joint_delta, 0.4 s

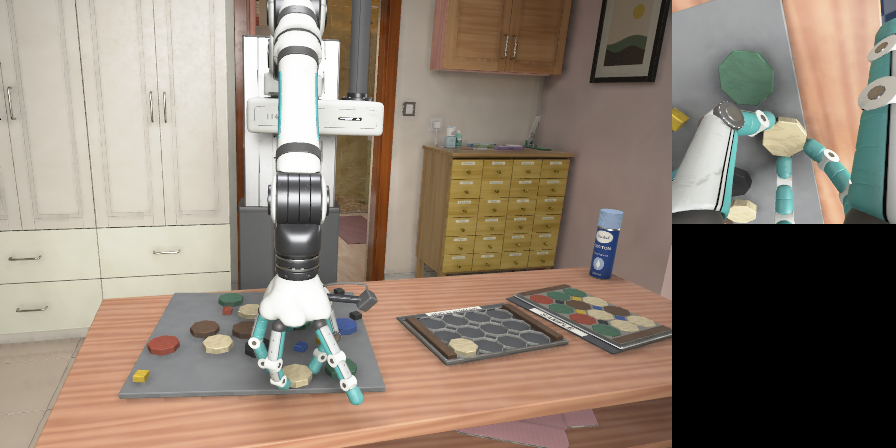R joints 2 75 63 0 42 67, 711 -17 24, 0 0 -100, 36 -93 0, 43, tips 0 -29 146, 111 -36 131, 17 24 146, -17 24 146, -110 -36 132. Torso joints 861. Base. Camera 1347 -52 412, -96 13 -26, 13 99 4

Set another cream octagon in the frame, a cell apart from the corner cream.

R492471526499503483485t500504498i491502507m497496498r503496498l510503508 B500500500
